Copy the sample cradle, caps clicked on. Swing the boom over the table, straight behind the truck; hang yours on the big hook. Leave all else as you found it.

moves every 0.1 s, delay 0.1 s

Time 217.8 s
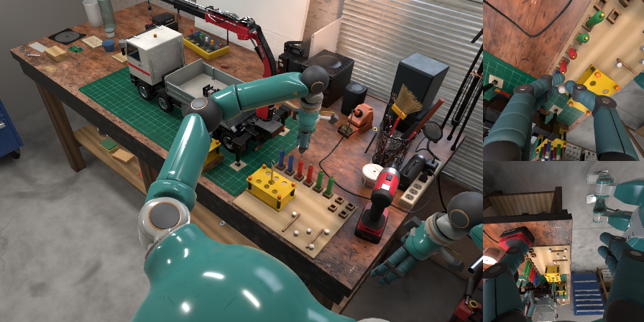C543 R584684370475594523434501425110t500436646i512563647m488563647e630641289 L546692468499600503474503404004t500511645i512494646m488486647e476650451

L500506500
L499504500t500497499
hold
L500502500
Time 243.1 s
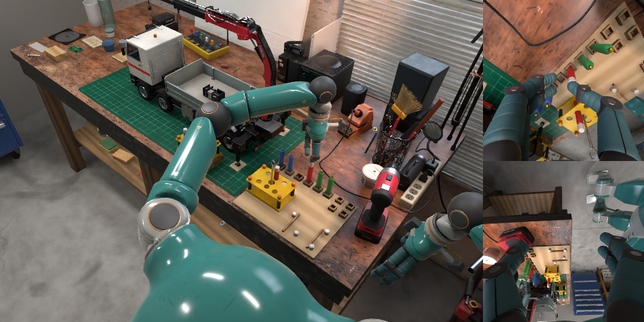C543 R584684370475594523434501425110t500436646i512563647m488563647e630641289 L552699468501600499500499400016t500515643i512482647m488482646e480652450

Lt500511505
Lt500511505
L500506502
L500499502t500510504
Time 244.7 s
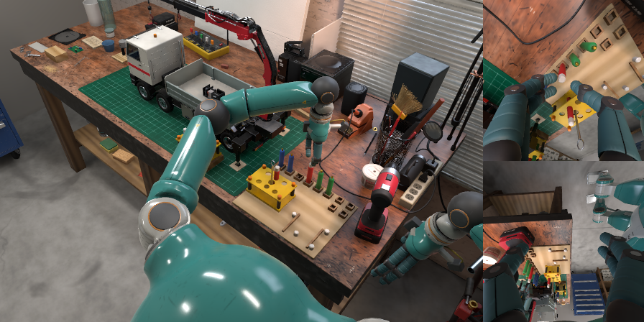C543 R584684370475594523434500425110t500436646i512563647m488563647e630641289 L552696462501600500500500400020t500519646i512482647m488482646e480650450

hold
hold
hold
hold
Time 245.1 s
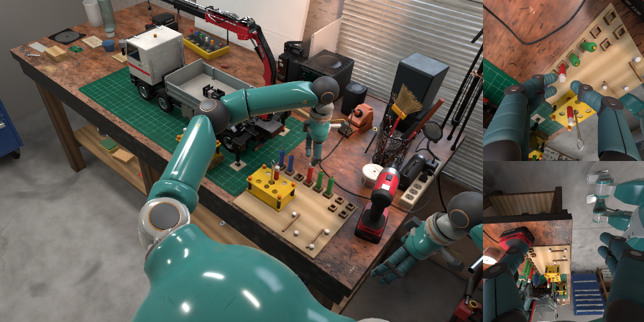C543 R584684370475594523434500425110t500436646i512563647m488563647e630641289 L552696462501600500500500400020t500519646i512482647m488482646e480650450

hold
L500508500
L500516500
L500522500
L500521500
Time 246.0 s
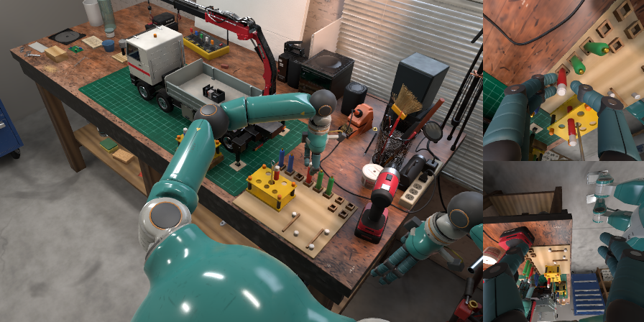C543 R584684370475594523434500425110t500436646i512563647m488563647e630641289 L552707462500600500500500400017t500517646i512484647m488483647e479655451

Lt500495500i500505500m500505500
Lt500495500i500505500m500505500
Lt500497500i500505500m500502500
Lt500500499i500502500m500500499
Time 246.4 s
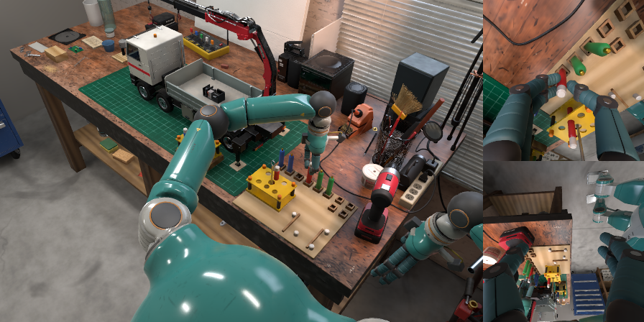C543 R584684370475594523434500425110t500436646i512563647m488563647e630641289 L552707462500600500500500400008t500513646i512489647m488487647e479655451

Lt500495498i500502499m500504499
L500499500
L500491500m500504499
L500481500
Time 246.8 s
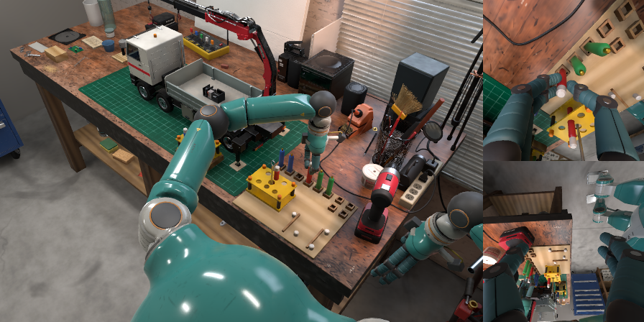C543 R584684370475594523434500425110t500436646i512563647m488563647e630641289 L552706462500600500500500400007t500512646i512489647m488488647e479655451

L500469500
L500459500e504477495
L500452500
L500449499500499501500
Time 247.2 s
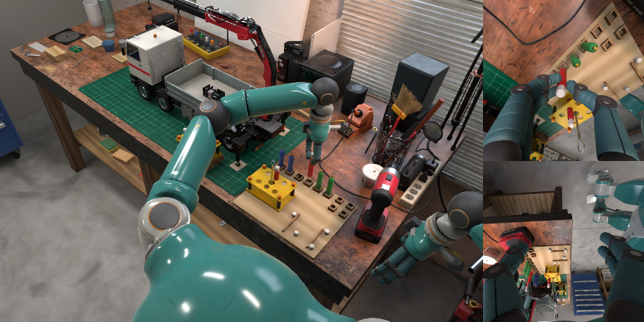C543 R584684370475594523434501425110t500436646i512563647m488563647e630641289 L552691462501600500500500400007t500512646i512489647m488488647e480646449

L499451498500492501500e506468488
L496454496500484500500e499463487
L488465490500476500500e487469491
L480477482500471500500i500503498m500504498
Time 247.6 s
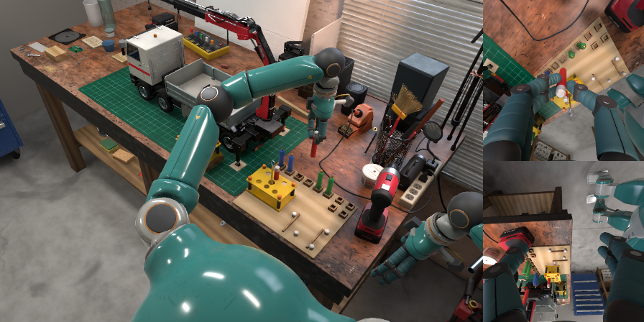C543 R584684370475594523434500425110t500436646i512563647m488563647e630641289 L551671461500600500516500401007t500512646i512489647m488487647e480632444

L473491479500468500500
L468497478500467500500i500503499
L464500481500467501500t500495498m500505498
L462500485500468501500
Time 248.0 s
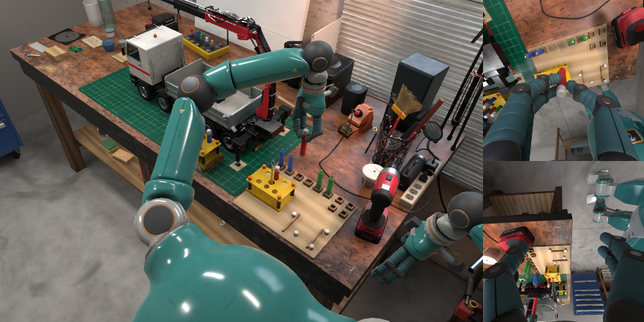C543 R584684370475594523434500425110t500436646i512563647m488563647e630641289 L539667452501600501559500419007t500512646i512489646m488488647e465629446

L461501490499468500500
L462503494499467500500e460497498
L469514497499467500500
L478527499500469501500
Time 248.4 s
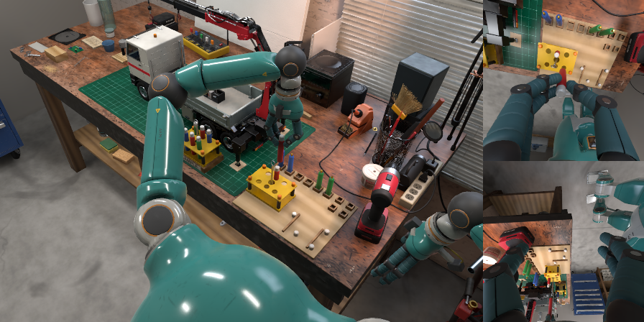C543 R584684370475594523434501425110t500436646i512563647m488563647e630641289 L523668448501600501590500456006t500512646i512489647m488488647e449628445

L488537501500478501500
L495539501500489500500
L499535500499496500500
L500528500
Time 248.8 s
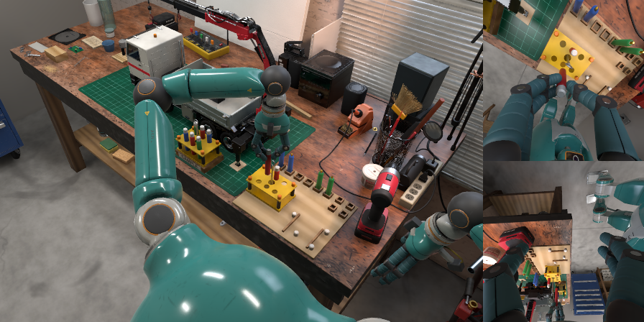C543 R584684370475594523434500425110t500436646i512563647m488563647e630641289 L518683448500600500598500482006t500512646i512489647m488488647e444634447

L501520500500500500500
L500513500
L500507500
L500503500
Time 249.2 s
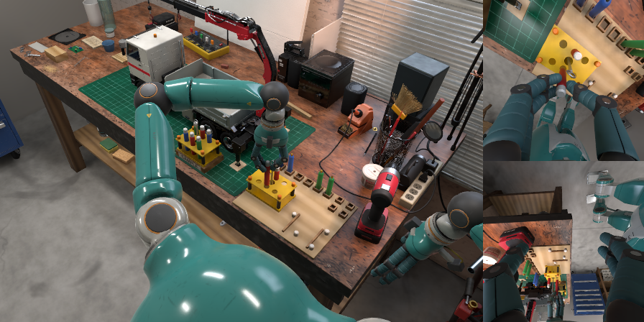C543 R584684370475594523434500425110t500436646i512563647m488563647e630641289 L518691447500600500598500482006t500512646i512489647m488488647e444636448

L500502500
L500502500
hold
hold
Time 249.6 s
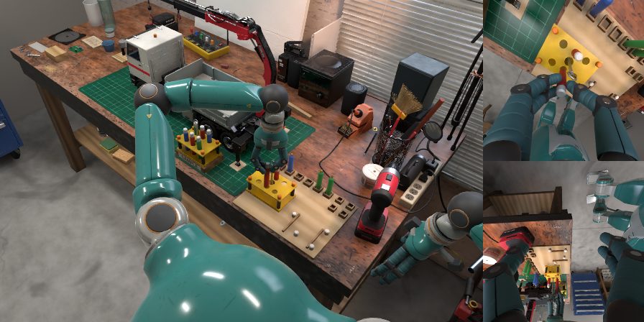C543 R584684370475594523434500425110t500436646i512563647m488563647e630641289 L518692448500600500598500482006t500512646i512489647m488488647e444637448

hold
L501500500
L502501500501500501500
L502503501
L501504501501500501500
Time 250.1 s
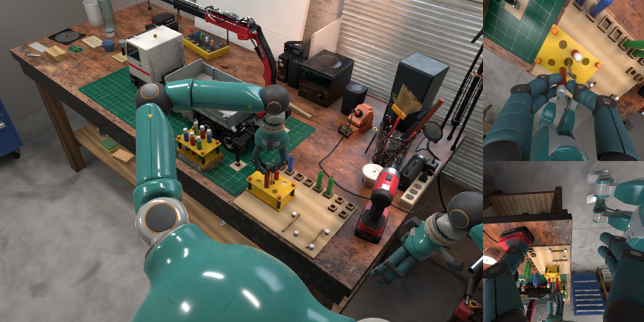C543 R584684370475594523434500425110t500436646i512563647m488563647e630641289 L519693448499600501598501482006t500512646i512489647m488488647e445637448

L500505500
L500506499
L500505500
hold
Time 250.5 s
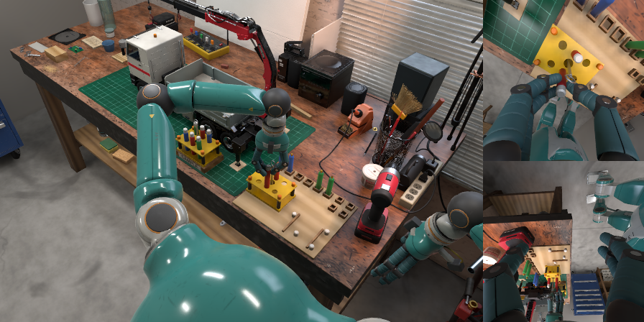C543 R584684370475594523434500425110t500436646i512563647m488563647e630641289 L519695448498600502598502482006t500512646i512489647m488488647e445637449

hold
hold
L500505500
L500512500
L499517500
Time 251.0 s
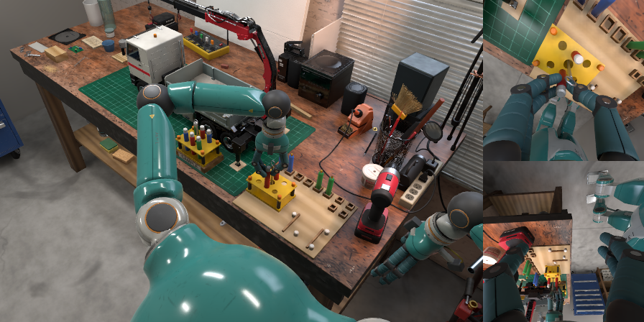C543 R584684370475594523434500425110t500436646i512563647m488563647e630641289 L519698448498600502598502482006t500512646i512489647m488488647e445638449

L500517500
L500514500
L500510500t500497499m500503499
L500506500t500499500i500501500m500501500
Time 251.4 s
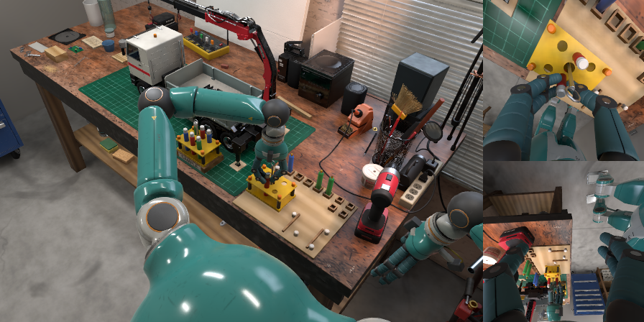C543 R584684370475594523434500425110t500436646i512563647m488563647e630641289 L519704448498600502598502482007t500512646i512489647m488488647e445641450

Lt500501500i500499500m500499500
Lt500502500i500498500m500498500
Lt500503500i500496500m500496500
Lt500504500i500496500
hold
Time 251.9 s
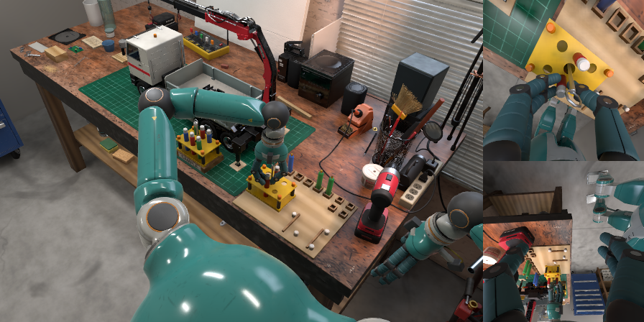C543 R584684370475594523434500425110t500436646i512563647m488563647e630641289 L519704448498600502598502482012t500515646i512487647m488485647e445641450

Li500498500m500500499
L500498500m500501500
L500491500
L500481498500499500500
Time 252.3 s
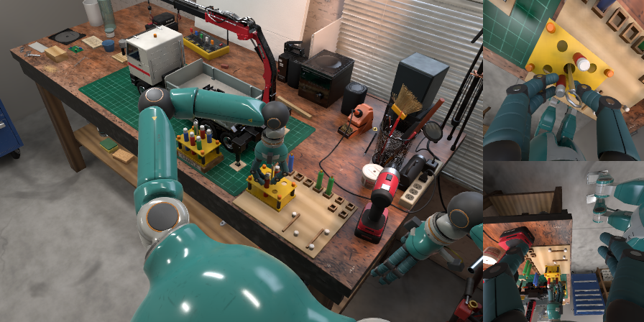C543 R584684370475594523434500425110t500436646i512563647m488563647e630641289 L519704448498600502598502482016t500517646i512484647m488484647e445641450

L501471492500495500500
L502466483500490500500t500501500i500499500m500499500
L505474468500488500500e508483495
L508486455500487500500e515485496
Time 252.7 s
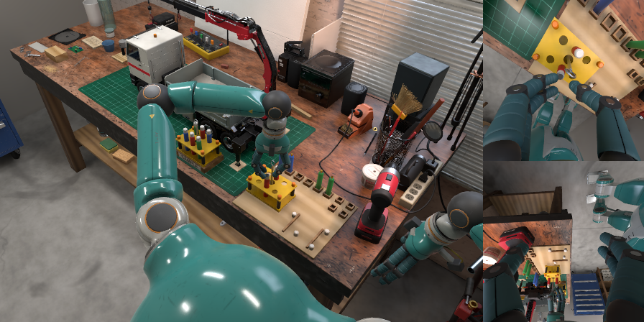C543 R584684370475594523434500425110t500436646i512563647m488563647e630641289 L519691443499600502600501492017t500518646i512484647m488484647e447635448

L515495451500486500500e524486497
L522500453500486500500e533487497
L529506458499486500500
L533513465499486499500
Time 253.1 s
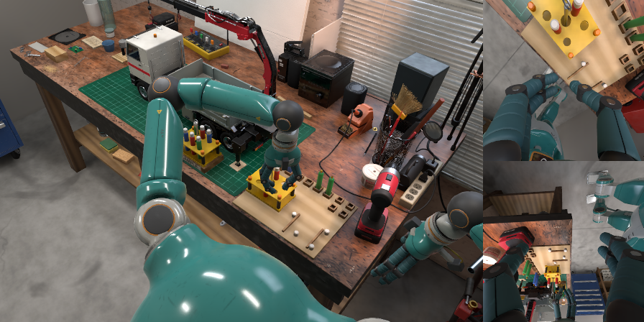C543 R584684370475594523434500425110t500436646i512563647m488563647e630641289 L527690422499600501599501512018t500518646i512483647m488483647e461630446

L527527475500486499500
L517541485500487499500
L509544492499489499500
L504538497500491499500e511513503
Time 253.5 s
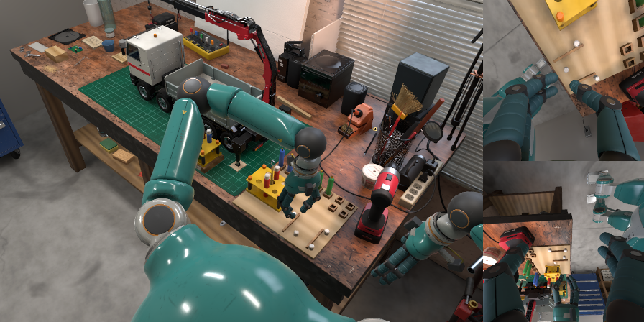C543 R584684370475594523434500425110t500436646i512563647m488563647e630641289 L538703412499600501595500531018t500518646i512483647m488483647e474635447

L502529499500495499500
L500521499
L499514500
L500508501
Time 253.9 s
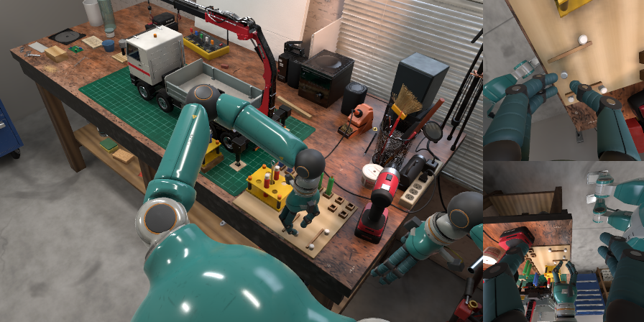C543 R584684370475594523434500425110t500436646i512563647m488563647e630641289 L538714412500600500593500537018t500518646i512483647m488483647e476638448

hold
L500501500
hold
hold
hold
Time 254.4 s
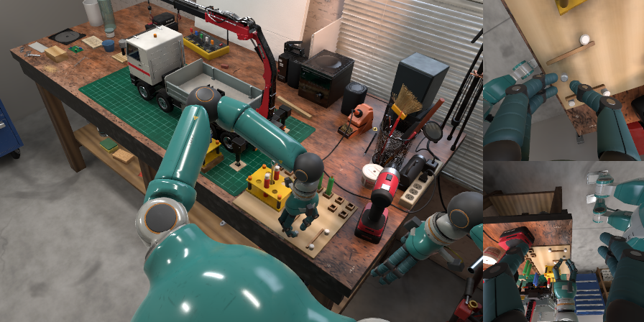C543 R584684370475594523434500425110t500436646i512563647m488563647e630641289 L538716412500600500593500537018t500518646i512483647m488483647e476639448

L502501500
L503503499
L502505499
L501505500
L500505500
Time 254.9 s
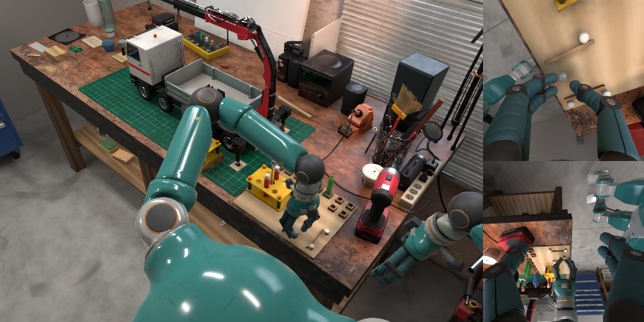C543 R584684370475594523434500425110t500436646i512563647m488563647e630641289 L539717412500600500593500537018t500518646i512483647m488483647e477640448

L500505500
L500505500
L500505500
L500505500
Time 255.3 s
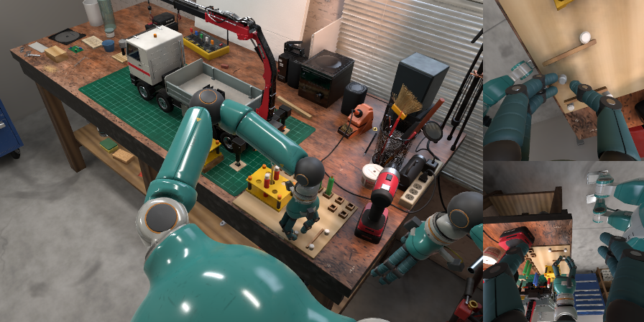C543 R584684370475594523434500425110t500436646i512563647m488563647e630641289 L539719412500600500593500537018t500518646i512483647m488483647e477641448

L500505500
L500504500
L500504500
L500500500
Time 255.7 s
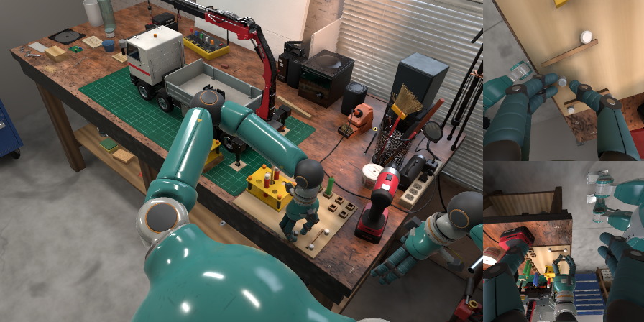C543 R584684370475594523434501425110t500436646i512563647m488563647e630641289 L539721412500600500593499537018t500518646i512483647m488483647e478642449

Lt500501500
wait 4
Lt500495500i500505500m500505500
hold
Lt500495500i500505500m500506500
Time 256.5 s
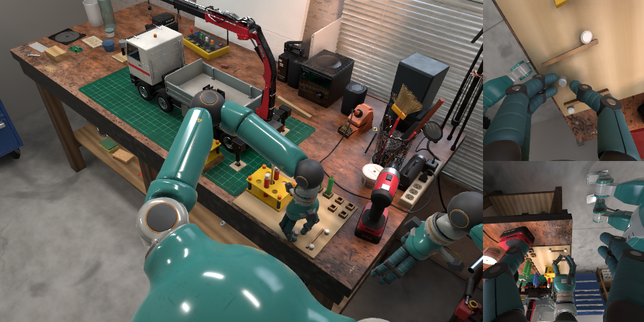C543 R584684370475594523434500425110t500436646i512563647m488563647e630641289 L539721412500600500593500537014t500516646i512485647m488485647e478642449

Lt500495500i500506500m500506500
Lt500499500i500501500m500506500
Lm500506500
Lt500497499i500503499m500501499
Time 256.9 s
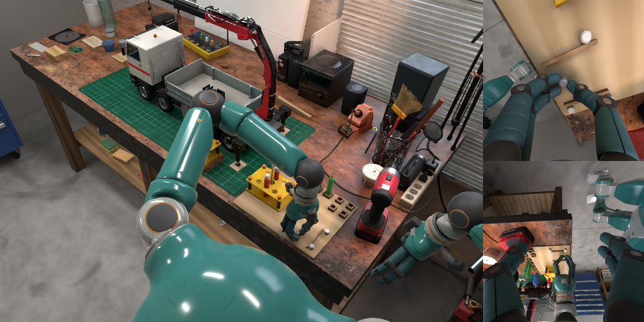C543 R584684370475594523434500425110t500436646i512563647m488563647e630641289 L539721412500600500593500537006t500513646i512488647m488492647e478642449

Lt500494498i500506498m500502498
L500496500
L500489500
L500479500
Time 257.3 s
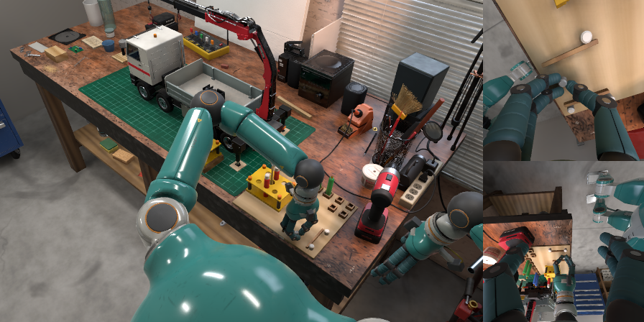C543 R584684370475594523434500425110t500436646i512563647m488563647e630641289 L539720412500600500593500537003t500512646i512488647m488494645e477641448

L500468501
L502460504500500501500
L506456510
L511457518
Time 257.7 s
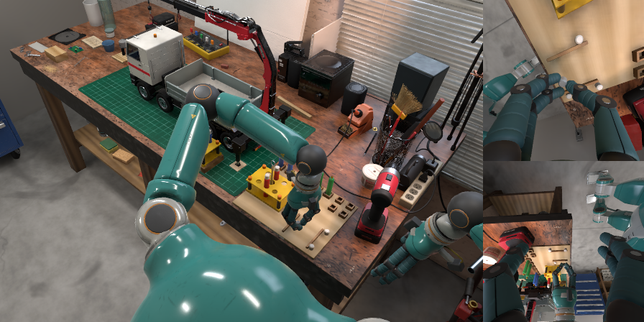C543 R584684370475594523434500425110t500436646i512563647m488563647e630641289 L540705413500600500593500537003t500511646i512488647m488495645e475634447

L515463527500500501500e500486494
L519473535
L522483540500500501500
L523492543
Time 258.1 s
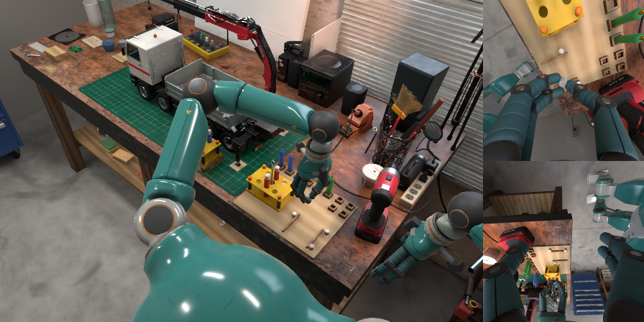C543 R584684370475594523434501425110t500436646i512563647m488563647e630641289 L546691426499600500593501537003t500511646i512488647m488495645e476631445

L524498545501500501500
L523500543
L521501539501499501500
L518503533
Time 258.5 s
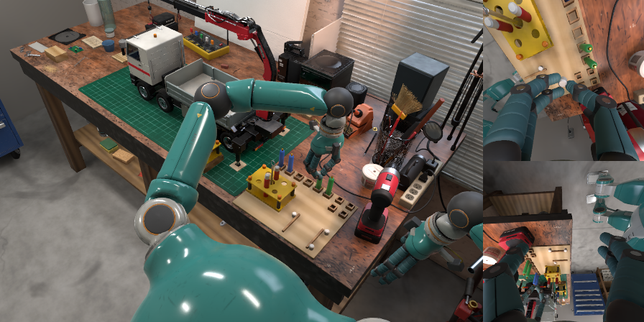C543 R584684370475594523434500425110t500436646i512563647m488563647e630641289 L556690444497600500593503537003t500511646i512488647m488495645e485635444

L515504526
L510505518
L505507509
L502507503
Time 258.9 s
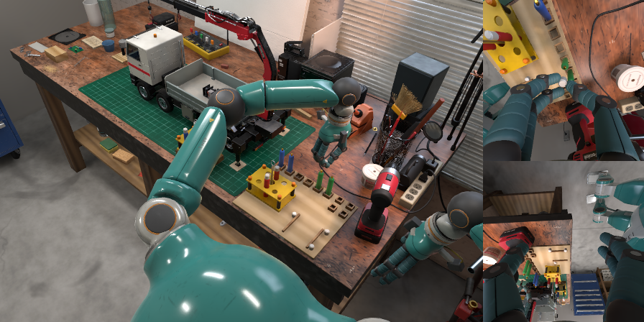C543 R584684370475594523434501425110t500436646i512563647m488563647e630641289 L561692454496600500592504538003t500511646i512488647m488495645e490638443

L501505501
L500503500
L500503500
hold
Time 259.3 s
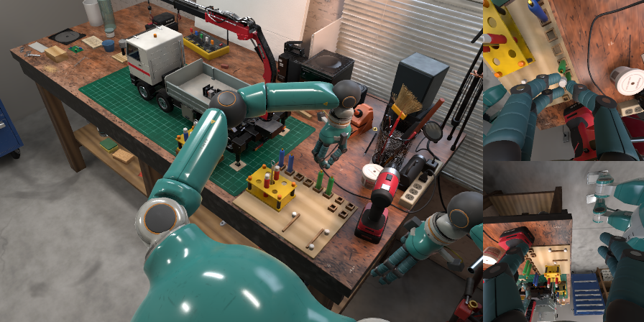C543 R584684370475594523434500425110t500436646i512563647m488563647e630641289 L561694455496600500593503538003t500511646i512488647m488495645e490639443

hold
hold
L499500500
L497501501499500502500
L496503503498500503500
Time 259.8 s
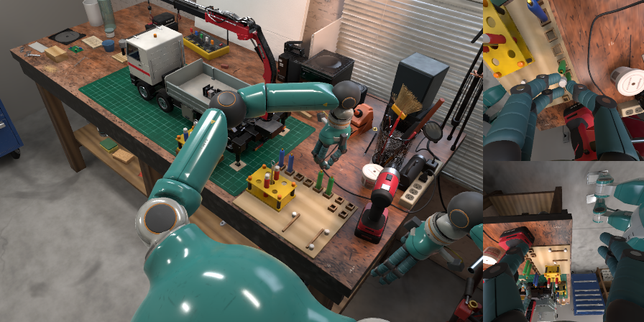C543 R584684370475594523434500425110t500436646i512563647m488563647e630641289 L561694455496600500592504538003t500511646i512488647m488495645e490639443

L497503503497500503500
L498504502
L499505500
L500506500e500497499
